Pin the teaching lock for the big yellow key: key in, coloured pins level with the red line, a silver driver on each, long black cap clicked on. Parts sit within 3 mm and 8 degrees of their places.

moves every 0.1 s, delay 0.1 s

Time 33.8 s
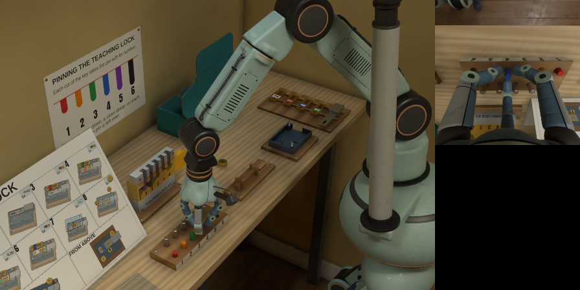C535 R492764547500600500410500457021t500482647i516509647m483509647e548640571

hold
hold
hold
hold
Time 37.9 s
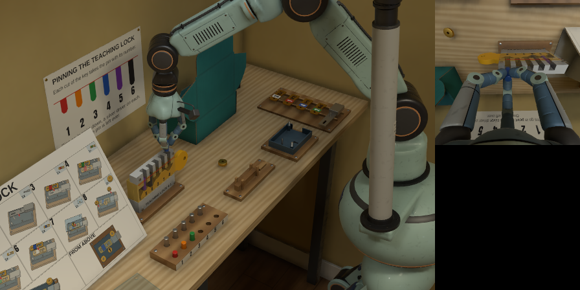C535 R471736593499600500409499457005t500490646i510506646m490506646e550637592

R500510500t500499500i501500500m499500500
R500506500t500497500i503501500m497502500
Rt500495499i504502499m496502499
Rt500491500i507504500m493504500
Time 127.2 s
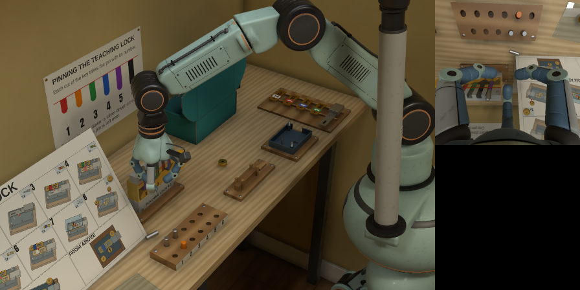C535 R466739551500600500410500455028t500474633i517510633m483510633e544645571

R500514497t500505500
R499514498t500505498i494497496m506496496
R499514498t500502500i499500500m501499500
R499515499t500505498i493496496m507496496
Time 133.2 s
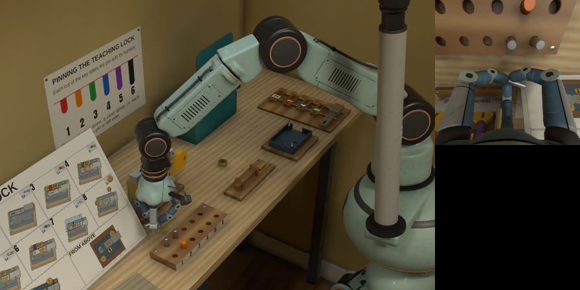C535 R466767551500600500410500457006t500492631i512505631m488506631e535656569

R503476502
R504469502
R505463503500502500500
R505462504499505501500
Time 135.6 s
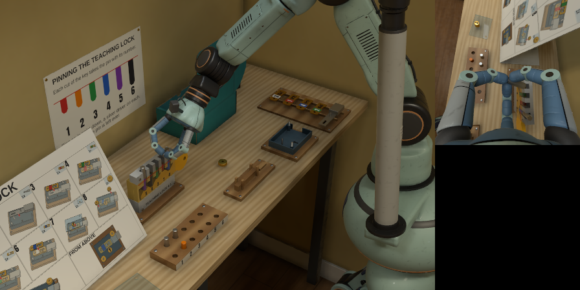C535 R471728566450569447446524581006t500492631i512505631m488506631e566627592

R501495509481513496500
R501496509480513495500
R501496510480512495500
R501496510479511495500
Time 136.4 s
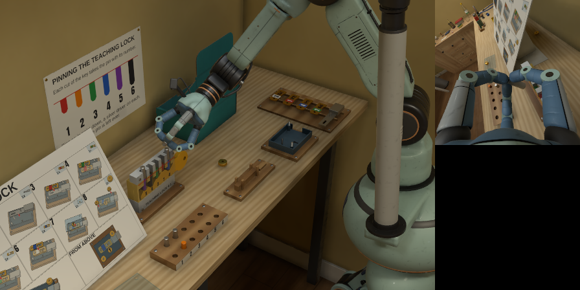C535 R471724574437540433482576562006t500492631i512505631m488506631e563631600

R497499511478507493500
R496500512478506493500
R495502512477505493500
R494503512477505493500
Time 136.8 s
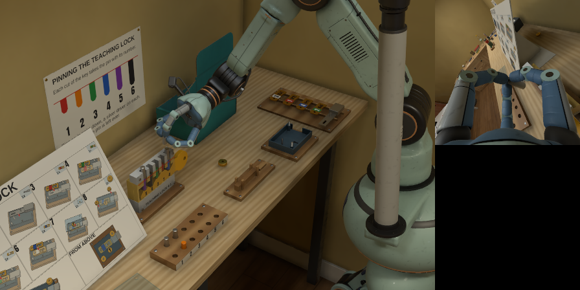C535 R470723579434523429497594534006t500492631i512505631m488506631e558636606

R493504512478504493500
R492506512479502493500
R492510512485501495500
R492514511491501497500
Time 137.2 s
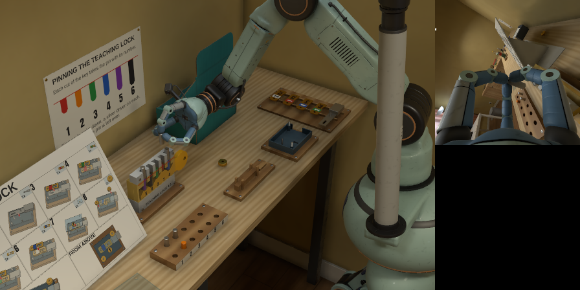C535 R466724584432507427508600502006t500492631i512505631m488506631e551645612

R495516507495501499500
R499516502
R500513500
R500510500
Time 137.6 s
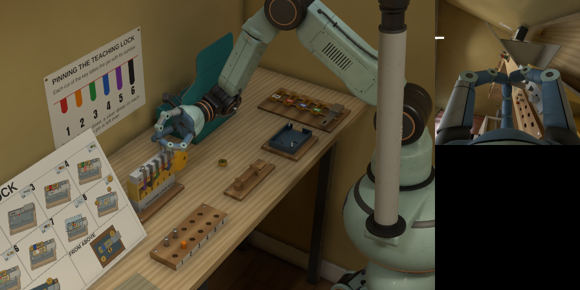C535 R465732587432504427510599496006t500492631i512505631m488506631e545654616

R500505500
hold
hold
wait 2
R501501499500500501500
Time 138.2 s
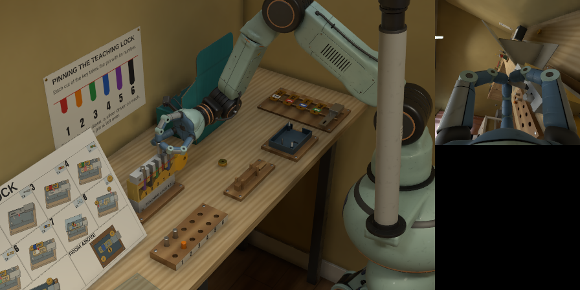C535 R465733587431504427510599496006t500492631i512505631m488506631e545655616

R502503498500500502500
R502503497499500503500
R502502497499500503500
hold
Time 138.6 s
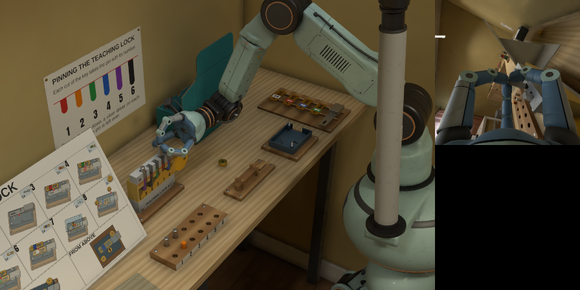C535 R465734586431501427506600495006t500492631i512505631m488506631e544656616

hold
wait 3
R500502500
R500503500
R500503500
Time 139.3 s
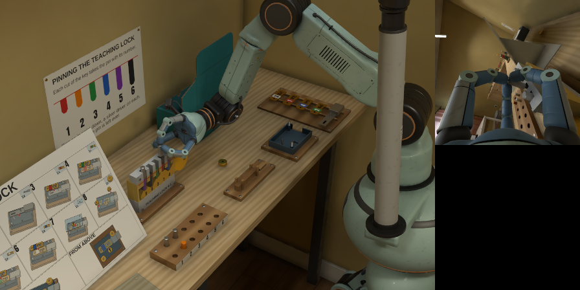C535 R466734586431500427506600495006t500492631i512505631m488506631e543657616

R500503500
R500504500
R500505500
R500504500
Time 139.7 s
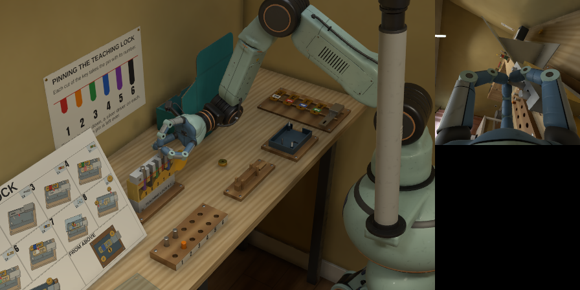C535 R466736586431500427505600495006t500492631i512505631m488506631e542658617

R500504500
hold
hold
Rt500497500i499501499m501500499
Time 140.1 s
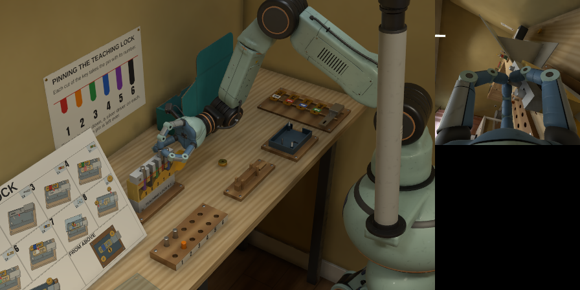C535 R466737586431500427505600495006t500492631i512505631m488506631e542659617

Rt500492502i502503501m498502501
Rt500489502i504504502m496504502
Ri504503502m496504502
hold
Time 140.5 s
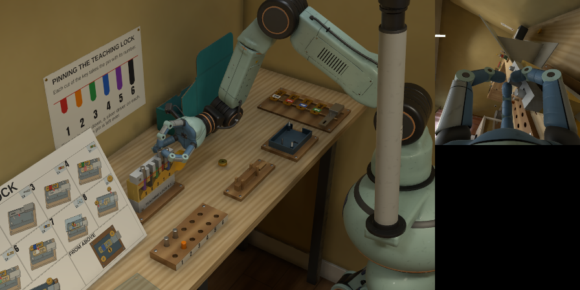C535 R466737586431500427505600495016t500484633i514508632m486508632e542659617

Ri502501500m498501500
hold
hold
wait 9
R500493500
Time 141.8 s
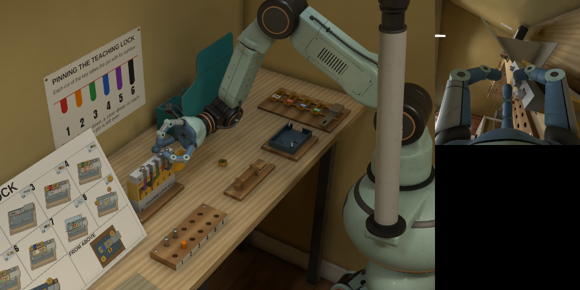C535 R466737586431500427506600495022t500481633i517510633m483510633e542659617

R500485500
R502478500
R505474500
R508473500
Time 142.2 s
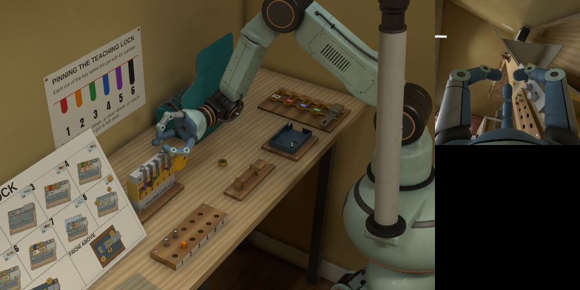C535 R466729586431500427506600495022t500481633i517510633m483510633e546652615

R511476500
R510481500
R507487500
R503494500
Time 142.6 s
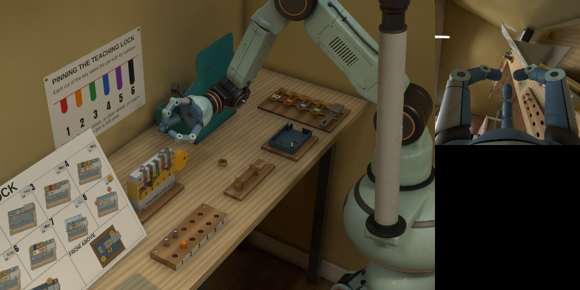C535 R471720586431500427506600495022t500481633i517510633m483510633e552645613

R500498501
hold
R500500500
hold
Rt500493506i506504506m494504506
Rt500477513i523513515m477513515
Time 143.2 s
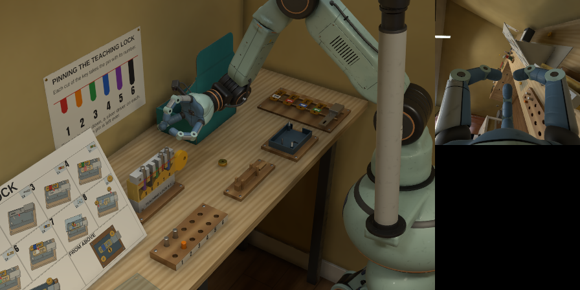C535 R471720586431500427506600495022t500481633i517510633m483510633e552645613

Rt500457516i539523516m461523516
Rt500450509i547527508m454527508
Rt500463502i533519501m467519501
Rt500476497i520511497m480511497
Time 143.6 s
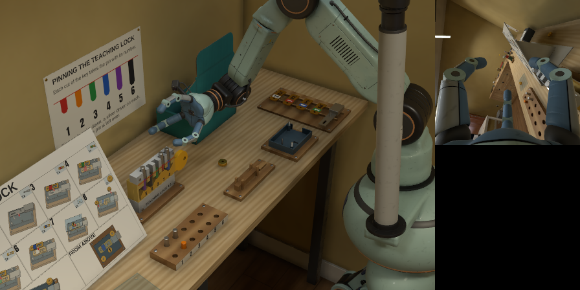C535 R471720586431500427506600495101t500442650i551530650m449530650e552645613

hold
hold
R500500497505500502500t500504499i496498499m504498499
R501500493512499505500t500515500i490495500m510495500
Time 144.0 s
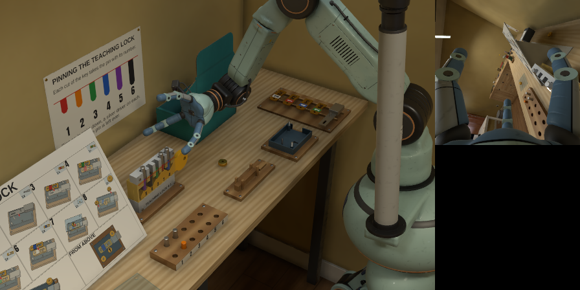C535 R471720586431501427505600496142t500419647i570541647m430541647e553644613

R502500489518499507500t500514500m510495500
R502500487522498509500t500510500i491495500m509494500
R502500487523497509500t500505499i491495499m509494499
R502500488523496509500t500504499i491495499m509494499
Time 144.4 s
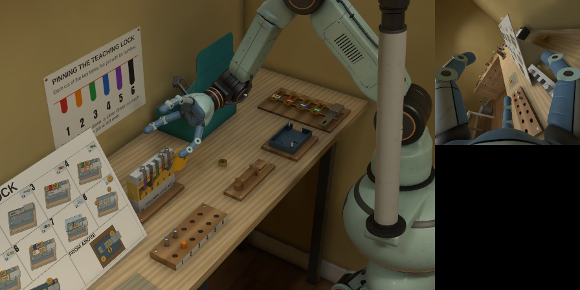C535 R471720582432511428495598520121t500433647i560535647m440535647e555640609

R502500489524495509500t500504500i491495500m510495500
R501500490524494509500t500506500i490494500m511494500
R501499490523494509500t500507500i490494500m511494500
R501499490523493508500t500508500i490494500m510494500
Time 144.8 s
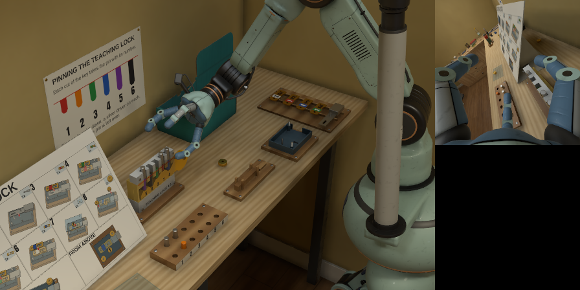C535 R472721576435530430477580555097t500440647i548528647m453527647e562632602

R501500490522491508500t500508500i490494500m510494500
R501500491522490508500t500508500i490494500m510494500
R501500491522490508500t500508500i490494500m510494500
R502499490522489507500t500511500i490494500m510494500
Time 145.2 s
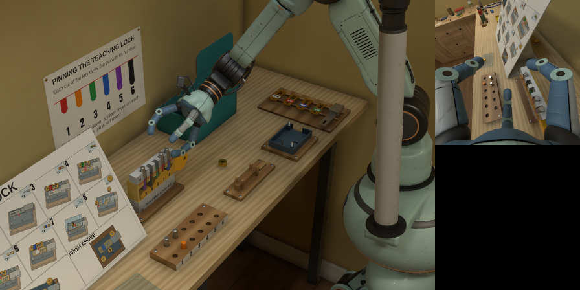C535 R473721572439545435460553574072t500449646i536521647m465520647e567628598

R501500491522488507500t500512500i489494500m510494500
R501500491522487507500t500512500i489494500m510494500
R501500491521487506500t500512500i489494500m510494500
R501500491520486506500t500512500i495497500m504497500
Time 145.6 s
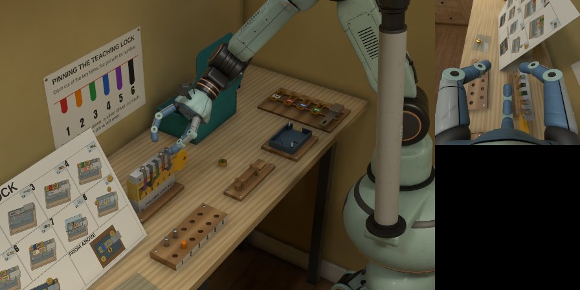C535 R473722569444558440443526578049t500461646i526515647m475515647e569626595

R501500490520485505500t500512500i495497500m505497500
R501500490520484505500i499499500m501500500
R500501491519484504500t500505498i489493496m511494496
R501502491518483504500t500504500i499499500m501499500
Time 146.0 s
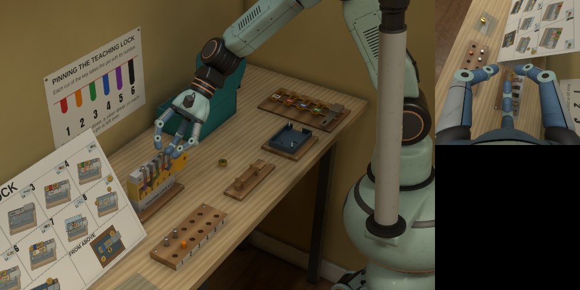C535 R474722565452571448425497566030t500475647i519511647m481511647e572624591

R501501491518482504500t500507498i491494496m509495496
R501501491518482503500t500515494i484491490m516491490
R501502490517481502500t500500501i503502501m497502501
R500502490517480501500
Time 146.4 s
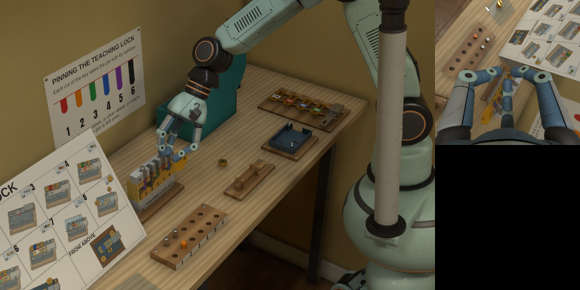C535 R475723562460581458412478541010t500483644i510506643m490506643e571624588

R501503491516480501500
R501503491515480501500
R501503490515479500500
R501503490514478499500
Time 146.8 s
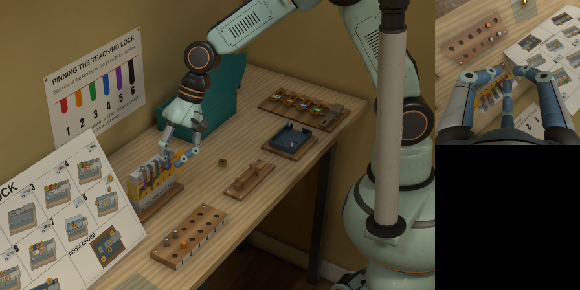C535 R475724558470590468405470506023t500480647i517510646m483510646e569625584

R501504490513478498500
R501504490513478498500
R501505490513478498500
R501506490512478497500
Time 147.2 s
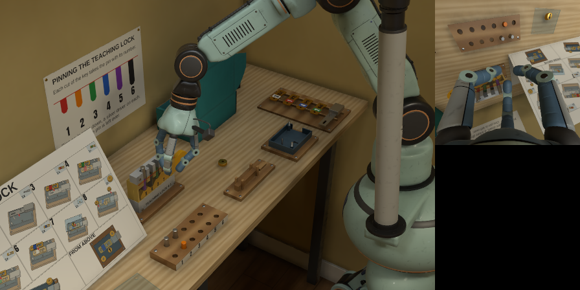C535 R476726554481596479409475468024t500479647i517510646m483510646e564628580

R501507490511477496500
R500508490510477495500
R500509489510477494500
R501511489509478494500
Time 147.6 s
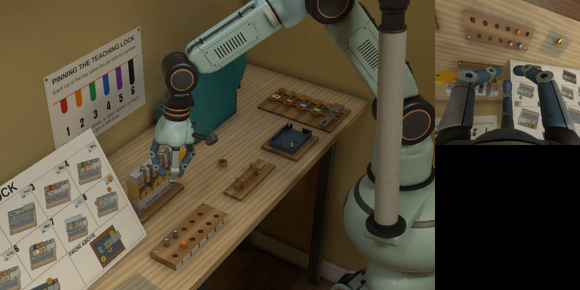C535 R476729550492599491425488435024t500479647i517510646m483510646e558632575

R501519489506484496500
R501527489503491497500
R501533489501496499500
R501536490
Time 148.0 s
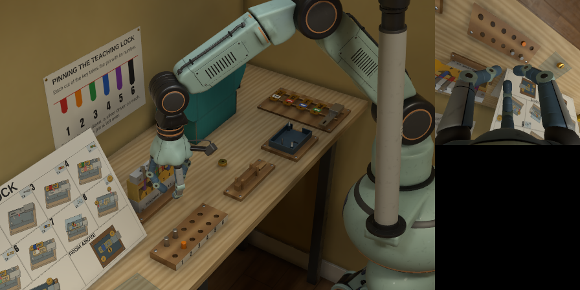C535 R477737545500600500442500418024t500479647i517510646m483510646e551638570

R501536493500500500500
R501535496
R501528498
R500519500
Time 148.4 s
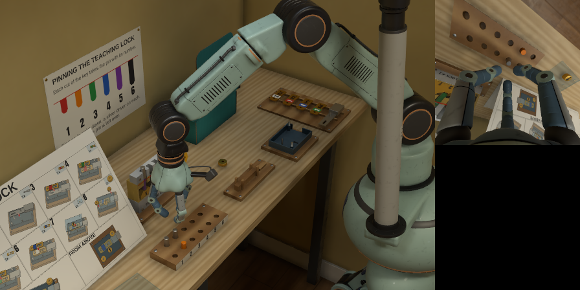C535 R477754542501600500444501417024t500479647i517510646m483510646e544645566

R500509500
hold
R500500500
hold
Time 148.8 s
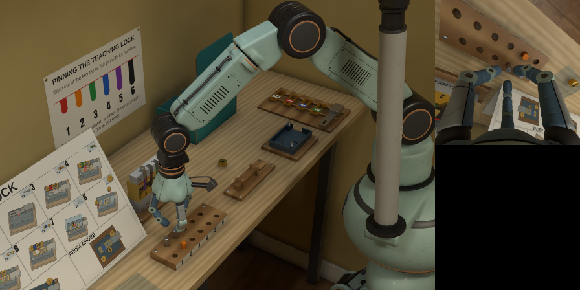C535 R477758542500600500443500418024t500479647i517510646m483510646e544646566

hold
R500504500
R500509499
R499511499
R499510499
R500509500
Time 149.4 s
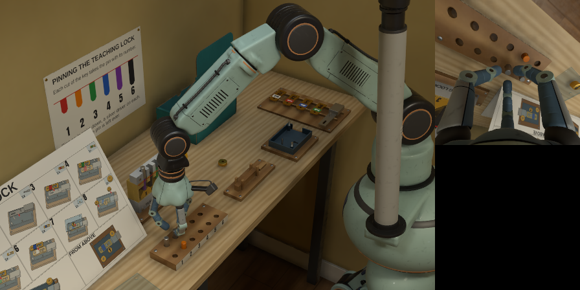C535 R477761542500600500443500418024t500479647i517510646m483510646e542648566

R500509500t500505500i496498500m504498500
R500506500
R500503500t500505500i496498500
Rt500505500i496497500m504498500
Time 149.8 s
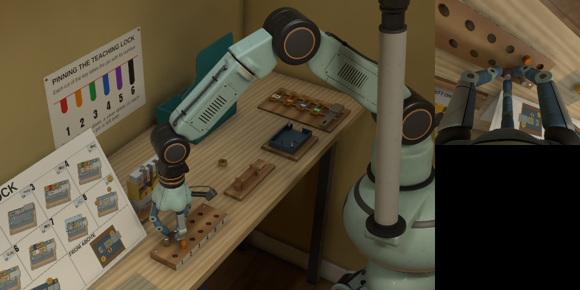C535 R477765542500600500443500418019t500483647i515509647m485509646e541650565

Rt500505500i496497500m504498500
Rt500505500i496497500m504498500
R500498500t500501500i498499500m502499500
R500491500t500510495i488493493m512493493
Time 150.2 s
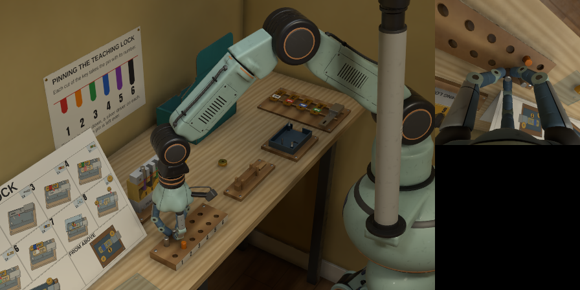C535 R477765542500600500443500418010t500488647i512507647m488507647e541650565

R500481500t500518489i477487483m522487484
R499469502t500520487i475486480m524486481
R497461507t500518489i477487483m522487484
R491460519t500518488i477487482m523487483
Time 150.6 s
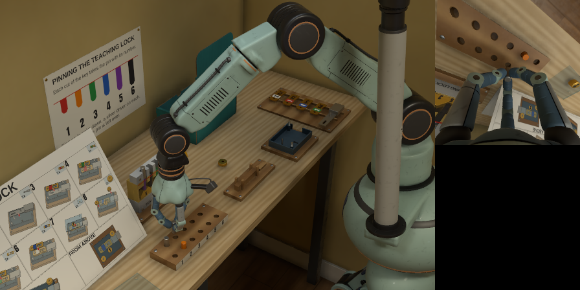C535 R477757542500600500443500418006t500490646i510505646m490506645e544646566

R485463530t500520487i475485480m525485481
R481467537500500500500i474485479m525485480
R481469539t500521486i473484478m526484479
R480472540t500522486i472484477m527484478
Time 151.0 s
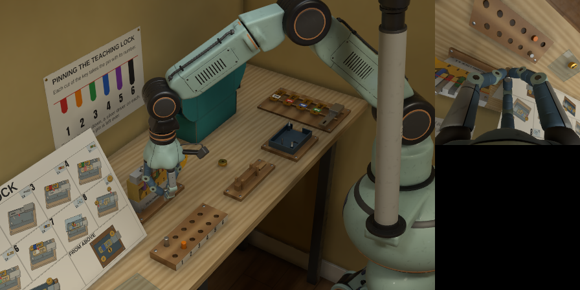C535 R471740554500600500443500418005t500490645i510505645m490506645e547641573

R480476541
R481487540
R483499535
R488508523
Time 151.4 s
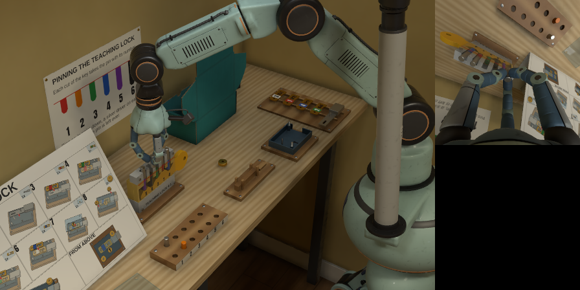C535 R463730571500600500443500418005t500490645i510505645m490506645e545643580

R494512512
R498508504
hold
R500500499
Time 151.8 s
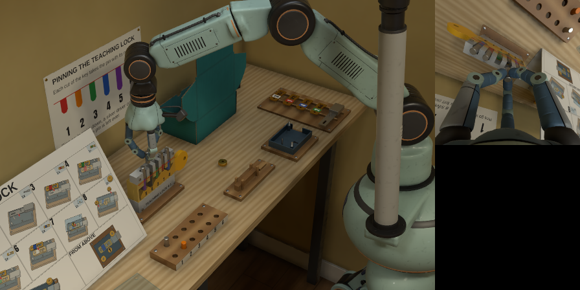C535 R460734578500600500443500418005t500490645i510505645m490506645e542647583

hold
hold
hold
R501504500
R501508500
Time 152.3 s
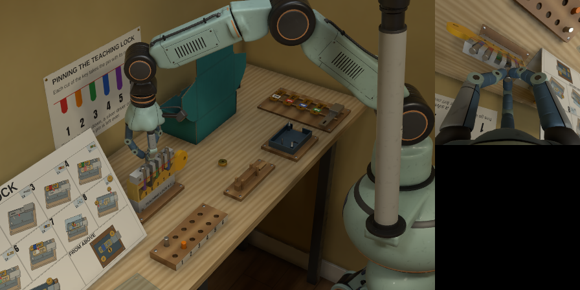C535 R459734578500600500443500418005t500490645i510505645m490506645e542647582

R501509500
R501509500t500517490i478488484m521487485
R501509500t500506497i492496496m508495496
R500509500t500499500i501500500m499500500
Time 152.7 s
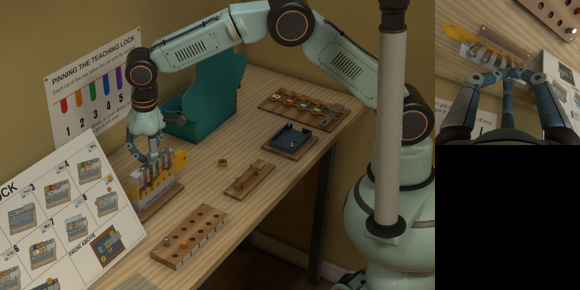C535 R460738578500600500443500418005t500490645i510505645m490506645e542647583

R500506500t500497500i503501500m497502500
R500502500t500495500i504502500m496502500
Rt500491500i507504500m493504500
Rt500490501i507505501m493504501
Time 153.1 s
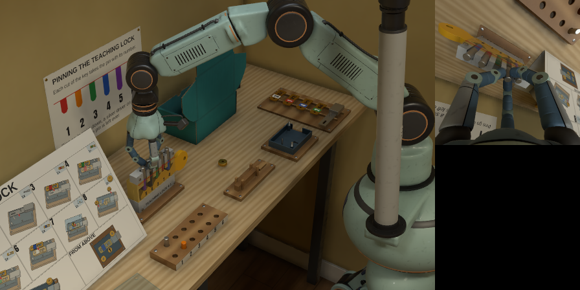C535 R460740578500600500443500418011t500487645i512507646m488507646e541648583

Rt500493501i507505501m494504501
Rt500498501i504502501m495503502
Rt500501500i500500501m495503501
Ri499499500m495502501
